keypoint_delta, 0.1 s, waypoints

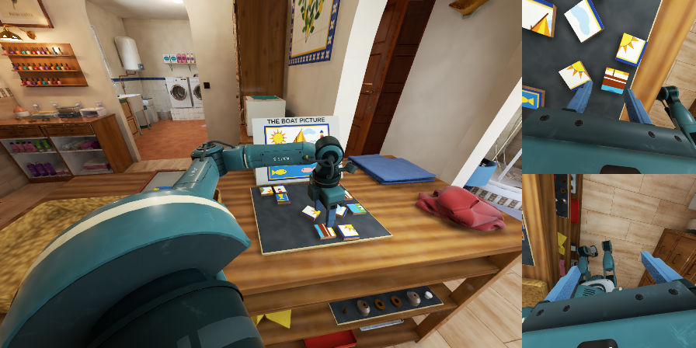R 392 43 -92, 0 100 0, 55 0 -84, 110. L 188 368 393, 13 99 2, 18 0 -98, 58. Base. Head 57 30. Camera 441, 0 50 87, 100 0 0

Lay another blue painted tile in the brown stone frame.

R500500500 L510521494499499499500499500 B500500500 E499500
